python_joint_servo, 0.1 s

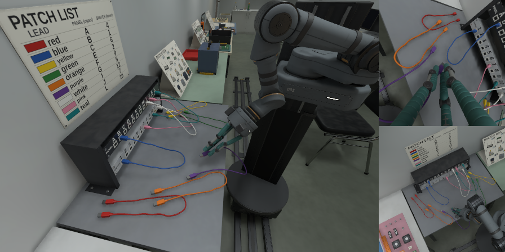R joints -52 116 67 136 7 -82 105, 414 -226 76, 54 -51 -67, 49 -46 74, 16. Torso joints 825. Base. Camera 843 -49 576, -66 -41 -63, -52 86 -1
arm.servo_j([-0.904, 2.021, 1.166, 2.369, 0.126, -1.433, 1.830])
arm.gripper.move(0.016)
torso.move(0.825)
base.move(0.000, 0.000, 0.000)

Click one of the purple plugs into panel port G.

arm.servo_j([-0.883, 2.008, 1.134, 2.357, 0.141, -1.406, 1.844])
arm.gripper.move(0.000)
